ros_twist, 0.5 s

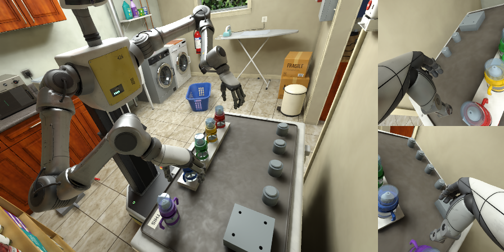R 606 -246 207, 0 0 -100, 85 52 0, 79, tips 11 3 134, 25 99 136, 6 99 135, -11 99 131. L 594 224 207, 0 0 -100, -88 48 0, 79, tips 11 -4 134, 25 -98 135, 7 -99 135, -12 -99 132. Base. Camera 853 -501 658, -48 64 -60, 86 49 -16

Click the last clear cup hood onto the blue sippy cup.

finished: true
